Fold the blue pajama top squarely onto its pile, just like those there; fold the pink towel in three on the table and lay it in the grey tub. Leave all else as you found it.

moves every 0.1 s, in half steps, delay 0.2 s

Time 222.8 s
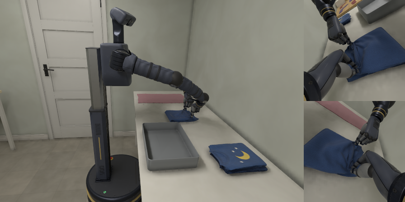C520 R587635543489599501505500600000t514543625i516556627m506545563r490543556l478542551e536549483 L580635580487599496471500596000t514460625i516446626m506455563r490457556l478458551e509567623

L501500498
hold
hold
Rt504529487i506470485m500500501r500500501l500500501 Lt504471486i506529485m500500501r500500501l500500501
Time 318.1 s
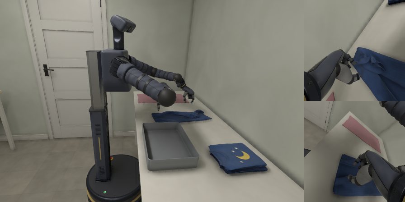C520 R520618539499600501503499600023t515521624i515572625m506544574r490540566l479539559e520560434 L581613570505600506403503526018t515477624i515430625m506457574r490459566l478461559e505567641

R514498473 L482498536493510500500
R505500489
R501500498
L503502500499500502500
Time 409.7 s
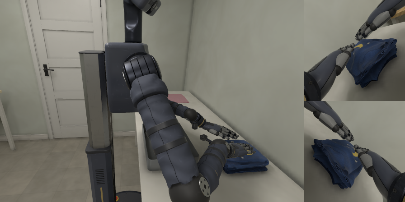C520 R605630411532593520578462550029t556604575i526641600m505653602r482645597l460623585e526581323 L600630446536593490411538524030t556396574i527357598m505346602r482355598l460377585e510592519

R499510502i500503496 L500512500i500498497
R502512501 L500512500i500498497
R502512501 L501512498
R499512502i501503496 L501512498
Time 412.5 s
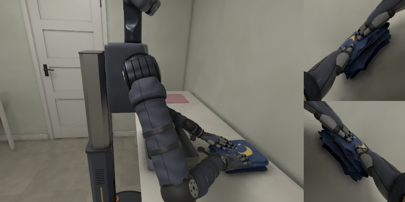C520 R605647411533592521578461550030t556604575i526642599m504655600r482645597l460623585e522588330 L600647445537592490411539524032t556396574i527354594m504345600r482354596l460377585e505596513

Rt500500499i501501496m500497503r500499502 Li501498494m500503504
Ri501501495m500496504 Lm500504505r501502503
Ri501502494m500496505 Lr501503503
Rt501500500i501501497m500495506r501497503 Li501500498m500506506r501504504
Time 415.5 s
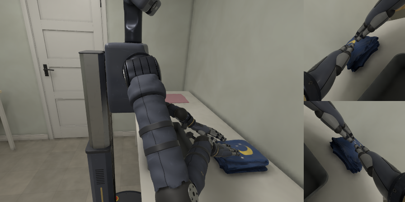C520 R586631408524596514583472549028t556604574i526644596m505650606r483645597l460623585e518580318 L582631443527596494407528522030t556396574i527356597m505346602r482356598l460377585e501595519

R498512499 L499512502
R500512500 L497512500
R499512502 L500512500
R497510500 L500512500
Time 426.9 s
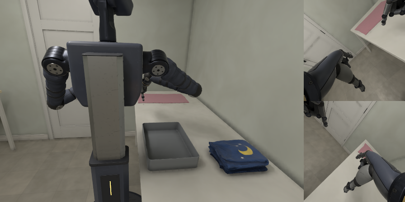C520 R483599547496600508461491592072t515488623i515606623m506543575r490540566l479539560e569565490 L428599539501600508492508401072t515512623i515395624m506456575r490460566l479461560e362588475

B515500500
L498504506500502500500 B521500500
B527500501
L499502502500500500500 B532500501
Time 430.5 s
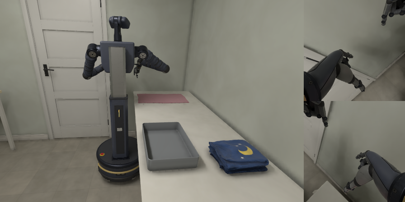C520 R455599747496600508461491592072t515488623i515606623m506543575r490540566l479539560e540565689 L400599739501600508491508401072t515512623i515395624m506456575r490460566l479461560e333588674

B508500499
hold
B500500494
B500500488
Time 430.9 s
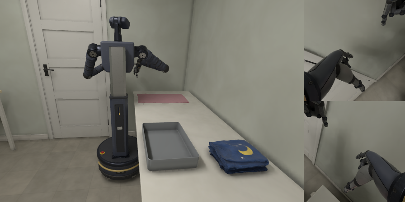C520 R454599751496600508461491592072t515488623i515606623m506543575r490540566l479539560e539565693 L399599743501600508491508401072t515512623i515395624m506456575r490460566l479461560e333588678

B500500480
B500500474
R502500501 L502500501 B501500467
B501500461
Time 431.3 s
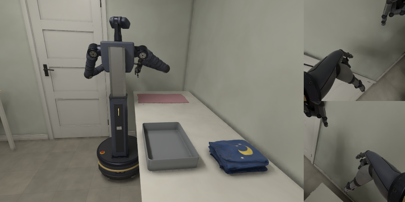C520 R460599749497600508466491594072t515488623i515606623m506543575r490540566l479539560e542565687 L405599744501600509486509401072t515512623i515395624m506456575r490460566l479461560e335588683

B501500455
R501500498 L503500500 B500500450
B501500444
B501500439
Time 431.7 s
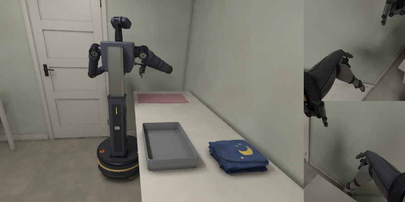C520 R475599744498600508478491597072t515488623i515606623m506543575r490540566l479539560e549565672 L420599746502600508473509404072t515512623i515395624m506456575r490460566l479461560e343588695

R503500500 B501500434
B501500430
B501500426
B501500423
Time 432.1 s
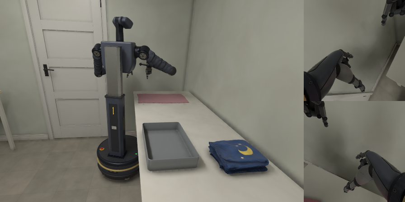C520 R496599732499600509497491600072t515488623i515606623m506543575r490540566l479539560e555565647 L443599745504600508455509411072t515512623i515395624m506456575r490460566l479461560e357588710

B501500420
B502500418
B502500416
B501500414
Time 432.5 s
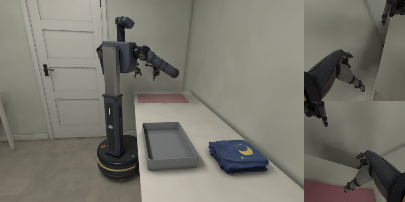C520 R518599714501600509521491597072t515488623i515606623m506543575r490540566l479539560e555565617 L469599739505600507436509424072t515512623i515395624m506456575r490460566l479461560e378588724

B501500413
B501500413
B501500414
R498500499498502499500 L500500500 B501500415
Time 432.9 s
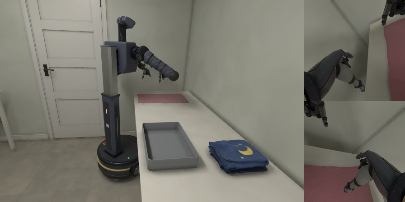C520 R536599688504600508545491589072t515488623i515606623m506543575r490540566l479539560e547565585 L495599725507600505418509443072t515512623i515395624m506456575r490460566l479461560e403588734

B502500416
R499498502500500500500 B502500418
B501500421
B501500424
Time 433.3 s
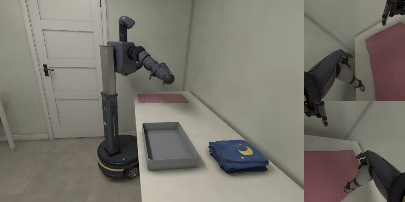C520 R547599659506600506566492575072t515488623i515606623m506543575r490540566l479539560e533565558 L516599705508600503407509465072t515512623i515395624m506456575r490460566l479461560e429588737

R498500499 B501500428
B501500432
B501500437
B501500441
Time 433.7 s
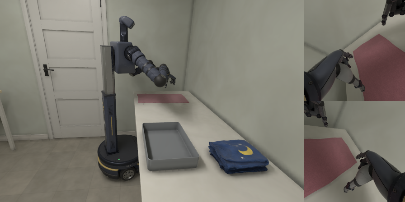C520 R550599633507600505581492559072t515488623i515606623m506543575r490540566l479539560e514565537 L530599684508600502401509486072t515512623i515395624m506456575r490460566l479461560e452588734

B501500447
B501500453
R499498502 L499500502 B501500459
B501500464
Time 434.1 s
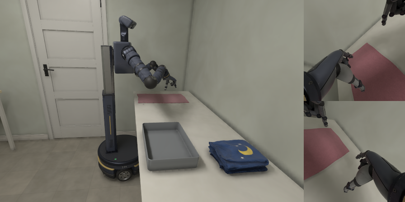C520 R549599613508600504589491545072t515488623i515606623m506543575r490540566l479539560e498565524 L538599667509600500400509502072t515512623i515395624m506456575r490460566l479461560e468588729

R500500503 B500500471
B500500478
L499498502 B500500485
R500498503 L499498504 B500500491
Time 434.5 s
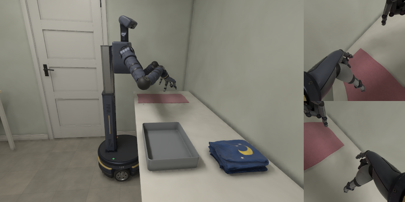C520 R547599602508600503593492537072t515488623i515606623m506543575r490540566l479539560e488565518 L540599657509600499401509511072t515512623i515395624m506456575r490460566l479461560e477588725

R500500503 L500500503
hold
hold
hold
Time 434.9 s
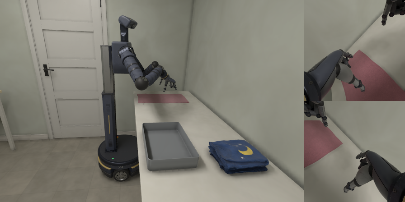C520 R547599601508600503593492535072t515488623i515606623m506543575r490540566l479539560e486566518 L541599656509600499401509512072t515512623i515395624m506456575r490460566l479461560e478588724

hold
hold
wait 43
R514502512500502500500t500508501i500485502 L513500516500498500500t500488502i500508502
R529502528499504502500t500512501i500481502 L526502533500496500500t500485502i500512502
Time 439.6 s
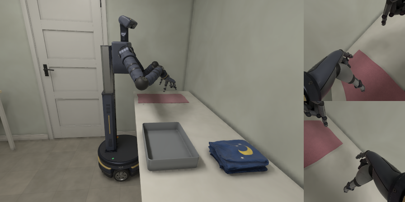C520 R547599601508600503593492535072t515488623i515606623m506543575r490540566l479539560e487566518 L541599656509600499401509512072t515512623i515395624m506456575r490460566l479461560e478588724

R540504537499504502500t500512501i500484501 L535506544500496503500i500512501
R543508543499504502500t500513500i500487500 L539508549500494503500t500493500
R545510541499506502500t500513500i500487500 L539510549499494502500i500502498
R545512544499506502500t500512500i500488500 L539510549499494502500t500498498i500506499
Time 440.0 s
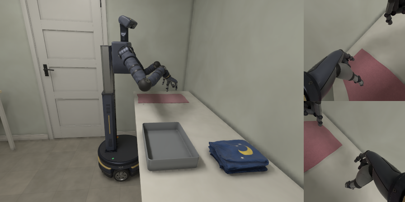C520 R554600608507600502594493533047t515502624i515585625m506543575r490540566l479539560e494571527 L547600664507600500401507509048t515496626i515410627m506456575r490460566l479461560e478585728

R547516545500506500500t500512500i500495500 L541514553500494503500t500491499i500509499
R550518547500508500500t500501500 L544518555500494503500t500489500i500511500
R549520549500508503500t500507500i501491499m500500499r500500499l500500499 L546522556499492502500t500489500i500511500
R548522550500508503500t500501500i500498500m500501500r500500501 L546524556500492500500t500491500i500505500
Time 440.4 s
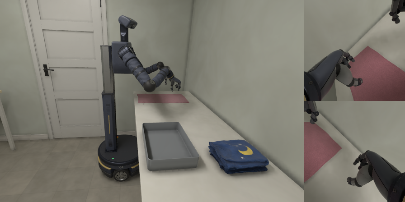C520 R564603617505600502596494528029t515515624i515575625m506543574r490540566l479539560e502575539 L556603675505600500400505505036t515489624i515419625m506456575r490460566l479461560e478583733

R548524550499506502500t500504500r500500501 L544524555502492501500t500498500i500504500
R546526549499506502500t500506499i500497499r500500501 L544524555500492503500t500498500i500502500
R546528549500508500500t501515497i501486497m500500497r500500497l501500498 L545526554499492502500i500503500
R544530548500508500500t500502500i500498500m500499500r500500499l501500500e523498558 L545530551500494500500t500490498i501511498m500500498r500500498l500500498
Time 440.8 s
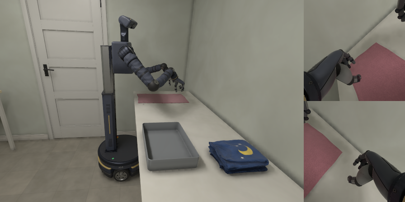C520 R575609628503600501597497523024t515519624i515572625m506544574r490540566l478539559e508577553 L566608687503600500400503499026t515482624i515426625m506456575r490460566l479461560e478581735

R540534547500506500500t499497501i499506501m500500501r500500501 L541536550500496500500t500497500i500503500m500500499r500500499l501500500
R538538546500506500500m500500502 L539538549500496500500t499500500i500497500r500500501
R537544545500506500500r500500501l500500501 L538542546500494500500i499494501m500500501r500500501l500500501
R536544542500504500500t500499500 L537544541502494501500t500502500
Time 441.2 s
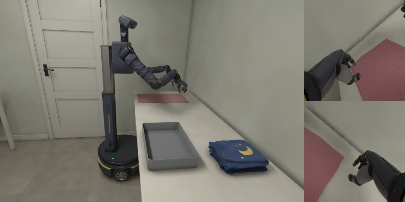C520 R584616638502600500598498518021t515522624i515571625m506544574r490540566l479539559e513577567 L575616698502600500400502495020t515478624i516430625m507456573r490460566l479461559e479580735

R534544538500504500500 L534546538500496503500
R531546536502506501500 L532546537499496502500
R526546533500506500500 L529546535500496500500e516494491
R524542532500504500500 L526544533500496500500
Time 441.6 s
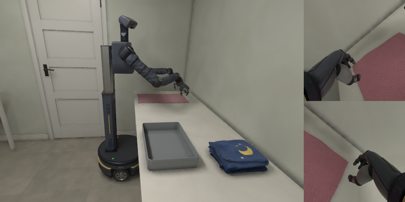C520 R591626647500600500599500515022t515521624i515573625m506544574r490540566l479539560e515576580 L583626706500600500400500491023t515480624i515427626m507456574r490460566l478461560e483579733

R521540529500504500500 L524540529
R517534524e507482546 L521534522500496500500
R510520514500502500500e506484526 L511522512
hold
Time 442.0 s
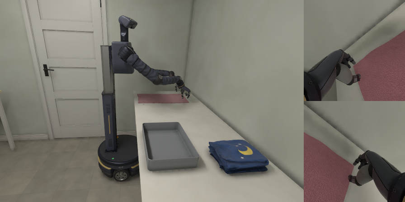C520 R596635653500600500599500512022t515521624i515573625m506544574r490540566l479539560e516573592 L588634713500600499401500489023t515480624i515427626m507456574r490460566l478461560e486578730

hold
hold
R500500500
hold
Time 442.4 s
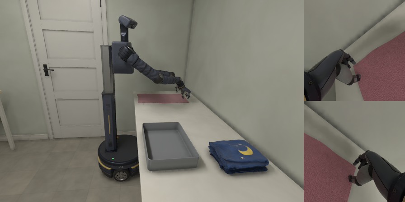C520 R596635653500600500599500511022t515521624i515573625m506544574r490540566l479539560e516572593 L589635713500600500401500488023t515480624i515427626m507456574r490460566l478461560e487578729

R500502500 L500502500
R500506500 L500506500
R500510500e503496502 L500510500
R500512500e504494501 L502512497
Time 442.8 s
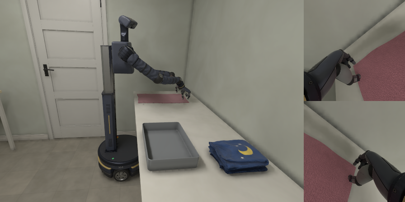C520 R596636653500600500599500511022t515521624i515573625m506544574r490540566l479539560e516572593 L589636713500600500401500488023t515480624i515427626m507456574r490460566l478461560e487578729

R503510500e504494501 L502512497
R501512498e502496504 L501510498
R500512500e502496504 L500510500
R500510500e501496506 L501512498
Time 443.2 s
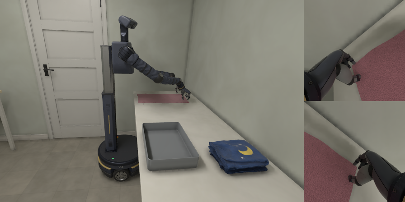C520 R597639653500600500599500511022t515521624i515573625m506544574r490540566l479539560e517571594 L589638713500600500401500488023t515480624i515427626m507456574r490460566l478461560e487579728

R502510501e501496506 L501512498
R503510500e501496506 L501510498
R503512500e500494507 L500510500
R500508500e500496503 L501508498
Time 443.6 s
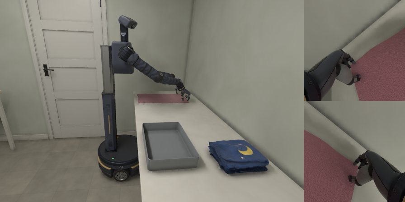C520 R597641653500600500599500511022t515521624i515573625m506544574r490540566l479539560e517570595 L589641713500600500401500488023t515480624i515427626m507456574r490460566l478461560e487580727

Re500498500
hold
hold
R500504500 L500504500
R500504500
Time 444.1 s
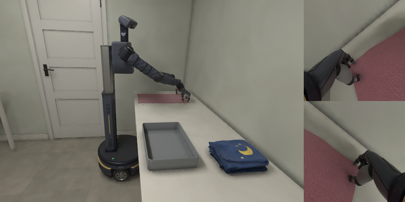C520 R597642653500600500599500511022t515521624i515573625m506544574r490540566l479539560e518570596 L589642712500600500401500488023t515480624i515427626m507456574r490460566l478461560e488580726

Rt500499500
L500504500
L500504500t500500501
Rt501499500
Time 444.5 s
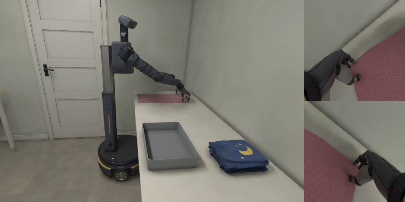C520 R597642653500600500599500511022t515521624i515573625m506544574r490540566l479539560e518570596 L589642713500600500401500488023t515480624i515427625m507456574r490460566l478461560e488580726

Ri500501500
R500504500i500501501e504494498
Re507492497
R501504498 L500506500
Li501500500
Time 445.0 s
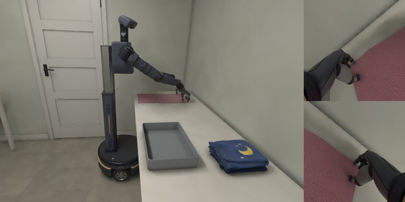C520 R597642653500600500599500511022t515521624i515573626m506544574r490540566l479539560e518569596 L589642712500600500401500488023t515479625i515427625m507456574r490460566l478461560e488580726

Rt500498501 L499504502t501501500
hold
Lt501501499
R500506500t500504500i500495500 Lt500495500i499504500
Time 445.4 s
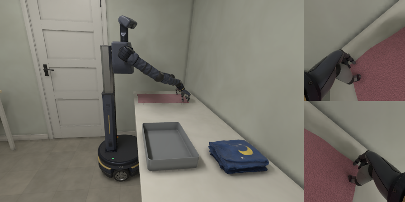C520 R597642653500600500599500512022t515521625i515573626m506544574r490540566l479539560e518569596 L589642713500600500401500488023t515479625i516426625m507456574r490460566l478461560e488580726

Rt500506500i500494500 Li499505500
Ri500493500
R501506498t500506500i500492500 Lt500494500i500506500
Rt500506499i500492499 Lt500494500i500506500
Rt500506499i500492499 Lt500494500i500506500
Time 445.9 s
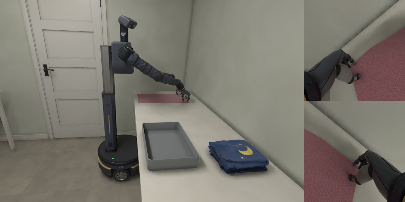C520 R597642654500600500599500512016t515525625i515568626m506544574r490540566l479539560e518569596 L589642712500600500401500488017t515476625i515430626m507456574r490460566l478461560e488580726

Rt500505500i501493500 Lt500494500i501506500
Rt500504500 L500506500t500494500i501506500
Rt501504500i501494500 Lt500493500i501507500
Rt501505500i501493500 Lt500493499i500507499
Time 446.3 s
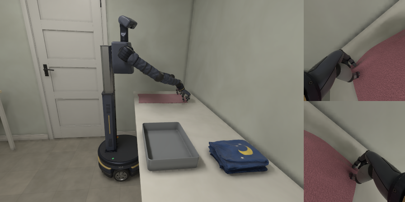C520 R597642654500600500599500512006t515530625i516559626m506544574r490540566l479539560e518569596 L589642712500600500401500488008t515470625i515437626m507456574r490460566l478461560e488580726

Rt500505500i501493499 Lt500493499i500507500
Rt500506500i501494499 Lt501493499i501506500
Rt500507499i501494498 Li501507499
Rt500504499i500496499 Lt500493499
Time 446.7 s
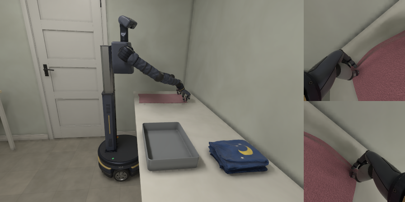C520 R597642654500600500599500512000t515533625i517553626m506544574r490540566l479539560e518569596 L589642712500600500401500488000t515464625i516444627m507456574r490460566l478461560e488580726

R502506497t501515495i502486495m500500499r500500498l500500499 Lt501491497i502510497
Rt503526490i505475489m500500497r500500497l500500497 Lt502479492i504522491m500500497r500500497l501500498
Rt504534484i507468482r500500497l501500497 Lt504468486i507532484
Rm500500497r500500497 Lt504466483i507535481m500500497r500500497l501500497
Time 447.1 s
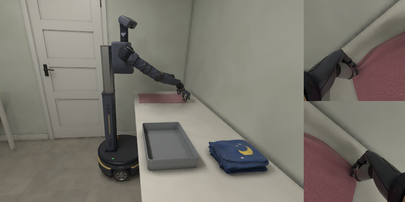C520 R597642654500600500599500512000t515534625i517551626m506544574r490540565l478539559e518569596 L589642712500600500401500488000t515463625i516446626m507456574r490460566l478461560e488580726

Rt504534484m500500497r500500497l501501498 Lt504466484m500500497r500500497
Rm500500497r500500497l501501498 Lm500500497r500500497l500500498
Rm500500497r500500497l500500498 Lm500500497r500500497l500500498
Rm500500497r500500497l500500498 Lm500500497r500500497l500500498
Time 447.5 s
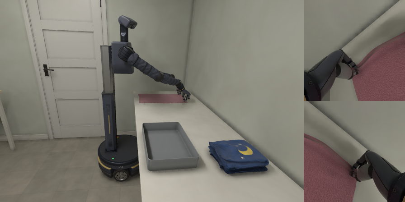C520 R597642654500600500599500512000t515535625i517551626m506544570r490540562l479540556e518569596 L589642712501600500401500488000t515462625i516447626m507456570r490460562l479461556e488580726

Rm500500497l500500498 Lm500500497l501499498
Rm500500497r500501498l500501498 Lm500500497r500499497l500499498
Rm500500497r500501498l500501498 Lm500500497l500499498
Rm500501498 Ll500499498
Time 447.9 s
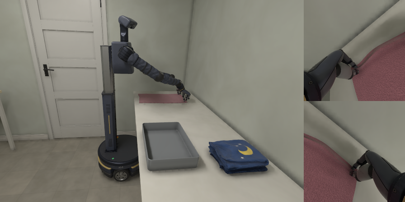C520 R597642654500600500599500512000t515536625i517551626m506544566r490540559l479540553e518569596 L589642712501600500401500488000t515462625i516447626m507456566r490460559l479460554e488580726

Rm500501498r500501499l500501499 Lm500499498r499499499
Ll500499499
Rr500502499 Lr500499499
Lr500498499
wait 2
Rr499501500
